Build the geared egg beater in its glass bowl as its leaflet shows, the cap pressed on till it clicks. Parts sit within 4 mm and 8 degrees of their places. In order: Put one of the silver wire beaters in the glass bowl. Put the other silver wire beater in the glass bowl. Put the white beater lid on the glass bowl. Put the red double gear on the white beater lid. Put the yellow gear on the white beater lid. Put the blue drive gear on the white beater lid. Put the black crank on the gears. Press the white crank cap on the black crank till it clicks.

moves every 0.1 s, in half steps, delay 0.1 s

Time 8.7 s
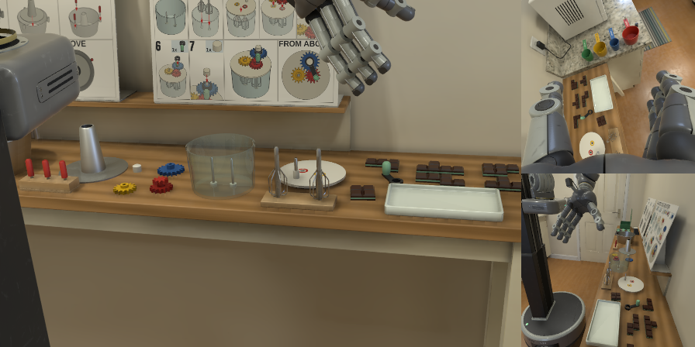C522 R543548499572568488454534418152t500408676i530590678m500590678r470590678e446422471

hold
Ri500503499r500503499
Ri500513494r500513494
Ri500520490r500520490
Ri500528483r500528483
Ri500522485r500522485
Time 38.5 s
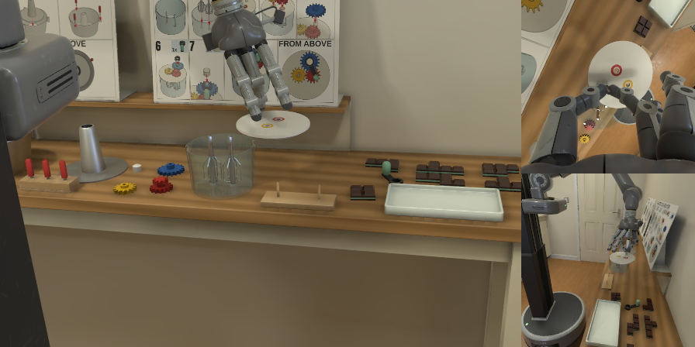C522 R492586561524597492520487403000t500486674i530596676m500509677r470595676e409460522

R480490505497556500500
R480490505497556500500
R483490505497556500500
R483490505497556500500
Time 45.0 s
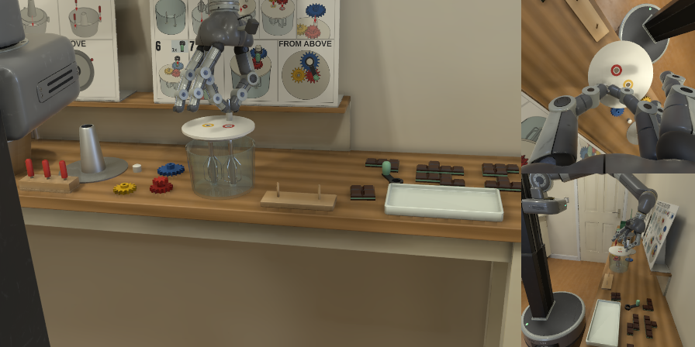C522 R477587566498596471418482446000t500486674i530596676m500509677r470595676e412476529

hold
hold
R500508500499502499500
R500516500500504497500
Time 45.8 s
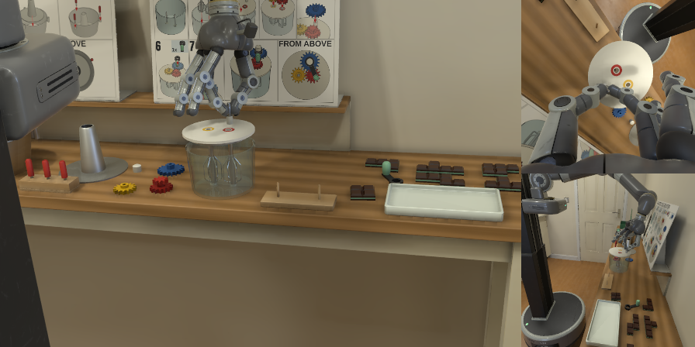C522 R477590566499596471416484448000t500486674i530596676m500509677r470595676e411478530

R500514500
R501514499
R501512499
R500510500
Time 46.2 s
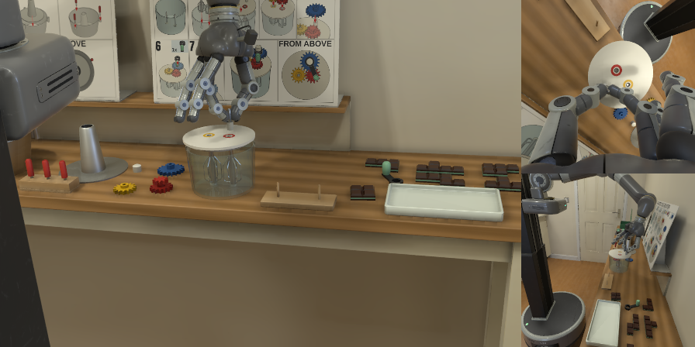C522 R477593566499596471416484448000t500486674i530596676m500509677r470595676e412480530

R499510501
R500510500
R500508500
R500506500
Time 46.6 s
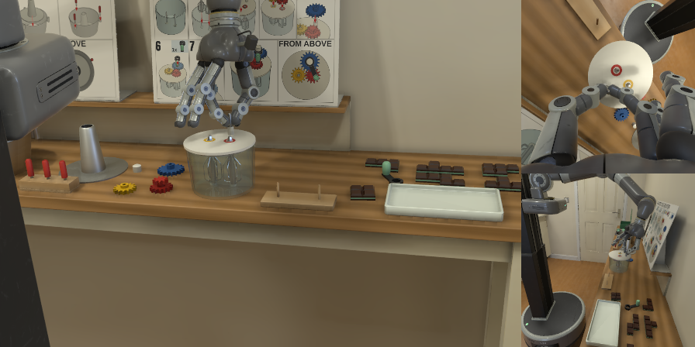C522 R478596566499596471416484448000t500486674i530596676m500509677r470595676e412481531

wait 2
R499502499t500519491m500468482
Rt500507497m500488495
Rt500499500m500501500
Rt500498500m500502500
Rt500497500m500503500
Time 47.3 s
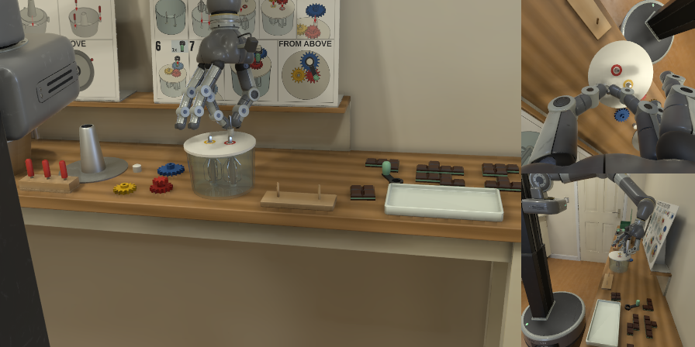C522 R477596566499596471416484448003t500485675i530596676m500511678r470595676e412482531

Rt500496500m500503500
R500500500t500492501i500514492m500509500r500515492
Rt500492501i500517490m500508500r500517491
Rt500496501i500518489r500517490
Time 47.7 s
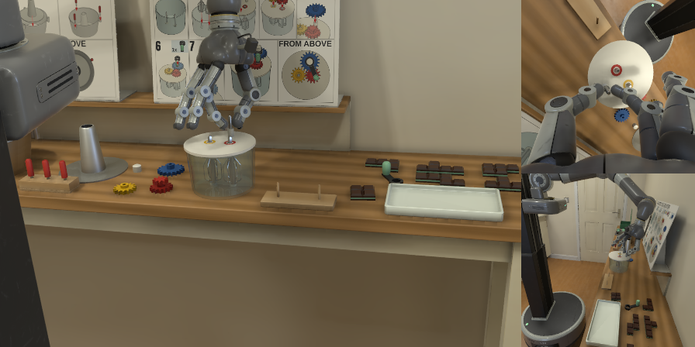C522 R477597566499596471416484448017t500478675i530606671m500518678r470606671e412482531

Rt500499500i500516489m500502500r500515489
Rt500501500i500513490r500513490
Rr500510492
hold
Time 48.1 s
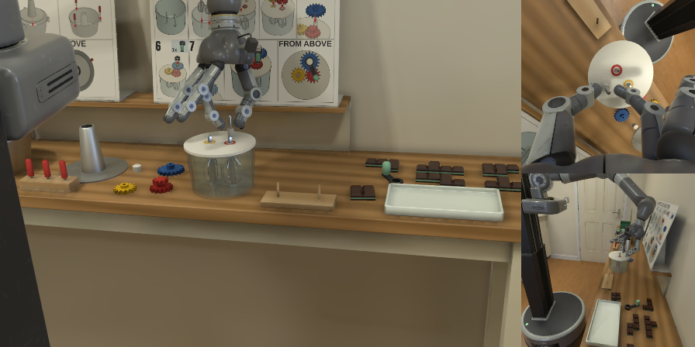C522 R477597566499596471416484448020t500477675i530622660m500520678r470621660e412482531

Ri500504496
Rr500501499
R500494500t500495500m500505500r500501499
R500470500t500487500i500505496m500513500
R499446499500498500500m500512500
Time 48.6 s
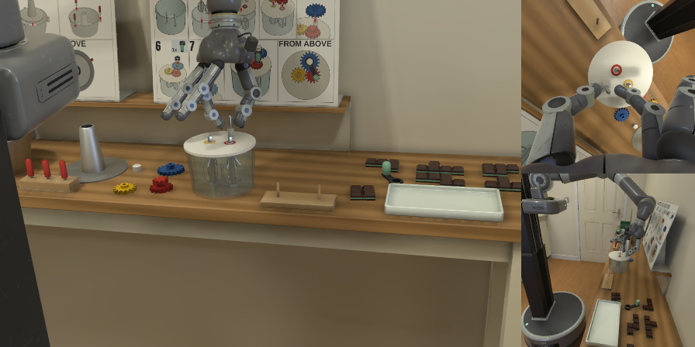C522 R477594566499596471416484448028t500473676i530622659m500525678r470624657e412480530

R487444495501488501500i500503497
R473458492504476504500
R461482493506466506500t500499500
R455502490507458507500
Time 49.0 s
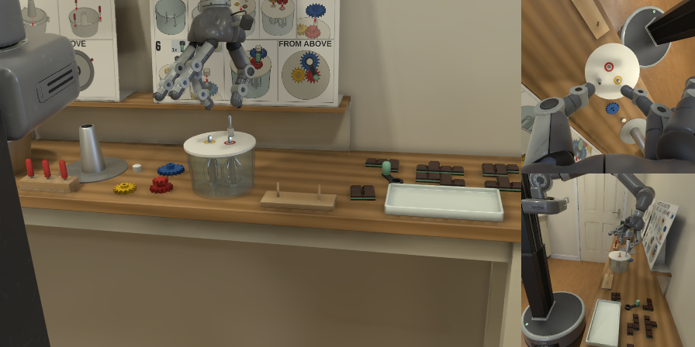C522 R473585565501597474424484437045t500465676i530625657m500533678r470624657e407472528

R448516489508452506500
R445518489510450507500
R442518486508448509500e468464478
R444518487508446509500
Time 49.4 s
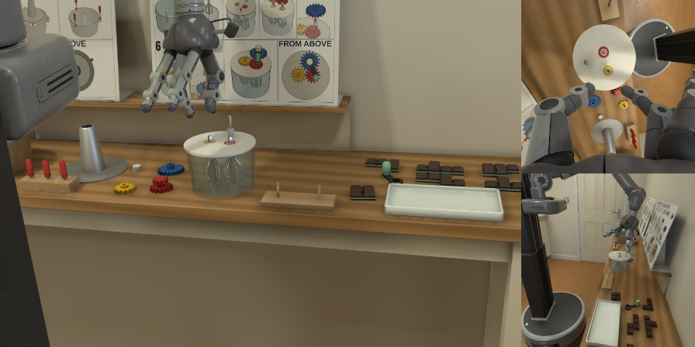C522 R462588563504598482454485412045t500465676i530625656m500533678r470624657e397466524

R444520487511448509500
R444520487511448509500
R442526486510448507500
R447536487508450509500
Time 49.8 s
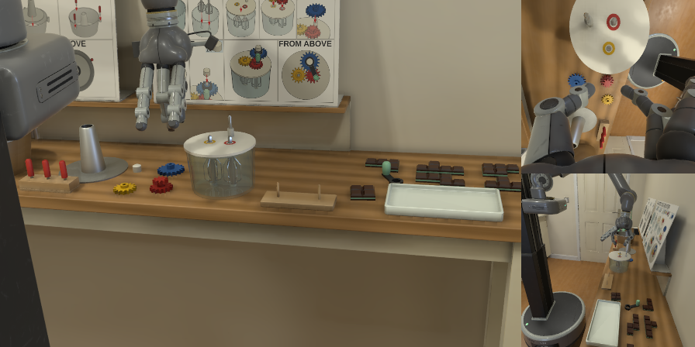C522 R449593560503600491494491401045t500465676i530625656m500533678r470624657e393458519

R459556492507462507500
R476574495504476504500
R489574497
R497560500501498501500
